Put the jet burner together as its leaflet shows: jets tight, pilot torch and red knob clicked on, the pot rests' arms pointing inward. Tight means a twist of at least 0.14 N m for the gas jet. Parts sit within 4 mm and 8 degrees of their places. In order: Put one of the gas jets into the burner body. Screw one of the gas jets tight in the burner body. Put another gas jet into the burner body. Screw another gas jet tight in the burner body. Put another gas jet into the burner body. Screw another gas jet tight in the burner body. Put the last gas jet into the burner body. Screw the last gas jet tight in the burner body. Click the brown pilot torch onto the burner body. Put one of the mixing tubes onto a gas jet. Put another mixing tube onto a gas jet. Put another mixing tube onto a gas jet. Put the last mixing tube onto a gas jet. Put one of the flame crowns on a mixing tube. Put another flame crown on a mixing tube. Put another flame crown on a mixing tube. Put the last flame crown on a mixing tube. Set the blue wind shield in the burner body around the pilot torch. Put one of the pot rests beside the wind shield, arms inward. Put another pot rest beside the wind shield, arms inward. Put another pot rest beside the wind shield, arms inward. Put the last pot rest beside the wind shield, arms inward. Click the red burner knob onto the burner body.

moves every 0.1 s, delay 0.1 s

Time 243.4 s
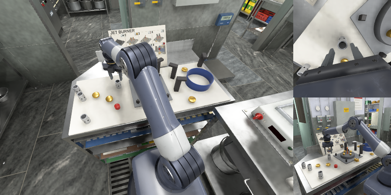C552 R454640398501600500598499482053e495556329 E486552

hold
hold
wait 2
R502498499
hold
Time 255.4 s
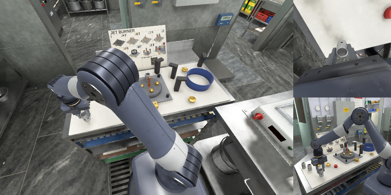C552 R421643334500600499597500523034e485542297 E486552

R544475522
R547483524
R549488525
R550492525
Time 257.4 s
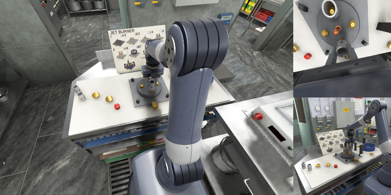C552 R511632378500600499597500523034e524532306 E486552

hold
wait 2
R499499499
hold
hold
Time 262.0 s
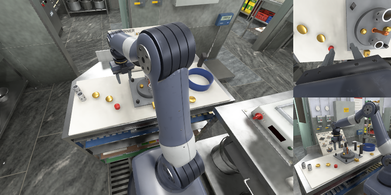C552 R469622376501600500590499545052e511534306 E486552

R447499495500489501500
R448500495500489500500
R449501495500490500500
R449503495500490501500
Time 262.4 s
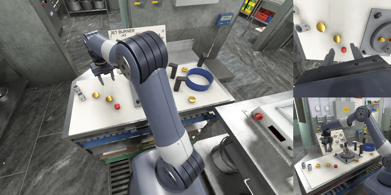C552 R446622374501600500581499558052e499540310 E486552

R448504495500490501500
R448506495500490501500
R450508495500491501500
R451513495500492501500
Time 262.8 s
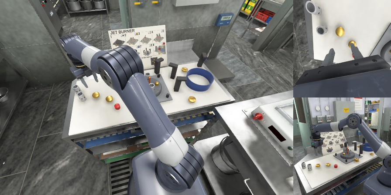C552 R423624373501600500572500570052e485551315 E486552

R453519495500493500500
R461524496500495500500
R471529497
R484524499
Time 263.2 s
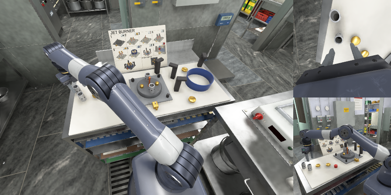C552 R404634371501600499565500576052e471568318 E486552

R493517499
R499508499
hold
hold
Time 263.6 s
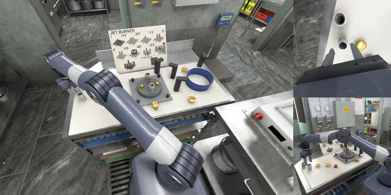C552 R400640371501600499565500576052e467574320 E486552

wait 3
R502498500
hold
R502499499
hold
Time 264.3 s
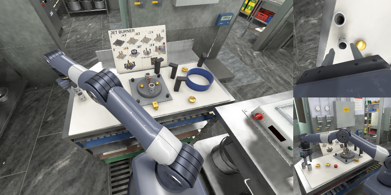C552 R401640371501600499565500576052e467574320 E486552

hold
R502505501
R502512502
R501516501
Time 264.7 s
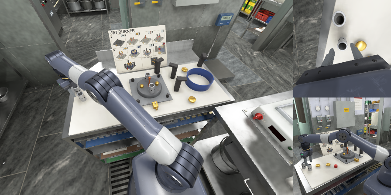C552 R401642372501600499565500576052e467574320 E486552

R501515500
R501513500
R501509500
hold
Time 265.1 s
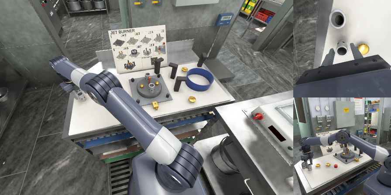C552 R401649372501600499565500576052e466576320 E486552

R502500499
hold
R501499499500500501460
R501499499500500500460
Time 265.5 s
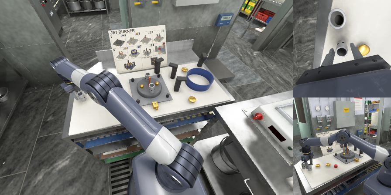C552 R401650372500600499565500576052e466576320 E486552

R501499500500500500460
R501499499500500500461
hold
hold
hold
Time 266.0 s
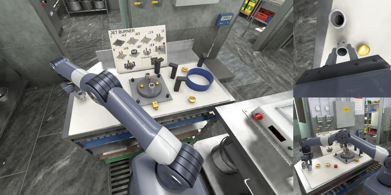C552 R401649372500600499565500576035e466576320 E486552

hold
R502492500
R505483500
R515472502
R526466504
R537467507
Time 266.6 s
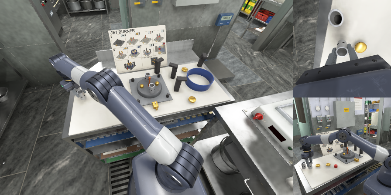C552 R404644372501600499565500576035e469572320 E486552

R544475508
R549482508
R551486509
R551490509501500500500
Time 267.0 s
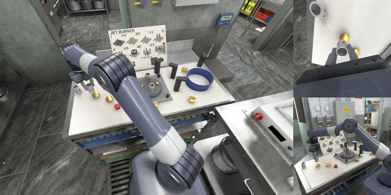C552 R422633375500600499565500576035e481556318 E486552

R552493509
R552494509
R551496509
R552497509
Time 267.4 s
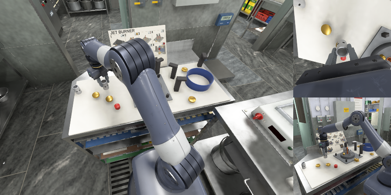C552 R444630379500600500565500576035e494546316 E486552

R551498509
R551498509
R552498509
R552499509
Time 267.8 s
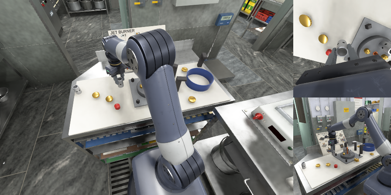C552 R466630383500600500565500576035e505540315 E486552

R550500509
R546501508
R539502506
R526503504
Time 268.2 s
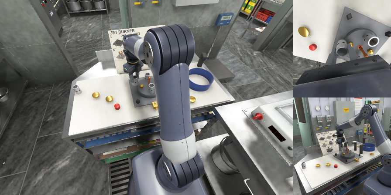C552 R488630387500600500565500576035e514537314 E486552

R515504503
R506502501
hold
hold
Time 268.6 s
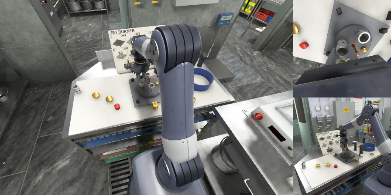C552 R495632388500600500565500576035e517537315 E486552

hold
hold
R500499499
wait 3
R501500499
R501501500
R501502500
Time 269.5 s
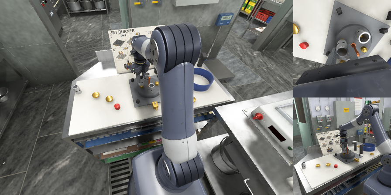C552 R495632388500600500565500576035e517537315 E486552

R500503499
R500504499
R501505499
R501505499
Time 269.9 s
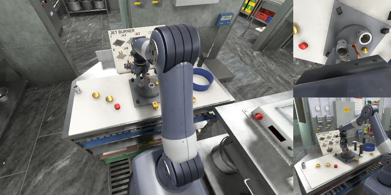C552 R495634388500600500565500576035e517538316 E486552

R501504499
R500504499
R501504500
R501504500
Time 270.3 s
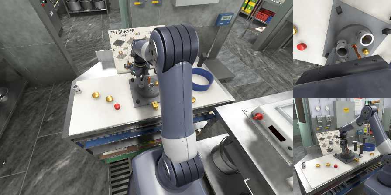C552 R495637388500600499565500576035e516538317 E486552

R501504499
R500504499
R500504499
R501503499
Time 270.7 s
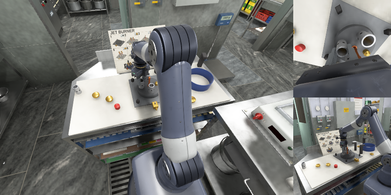C552 R495639388500600500565500576035e516539318 E486552

hold
hold
R501499499
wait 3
R501499500500500500510
R500499500500500500508
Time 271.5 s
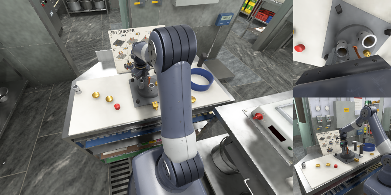C552 R495639388500600500565500576035e516539318 E486552

hold
R501500499
R501497499
R501491499
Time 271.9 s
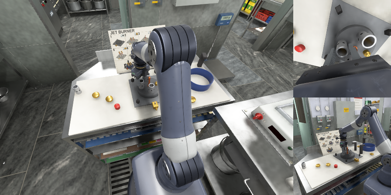C552 R495639388500600500565500576043e516539318 E486552

R498481499
R491467499
R480461498501500501509
R464468497
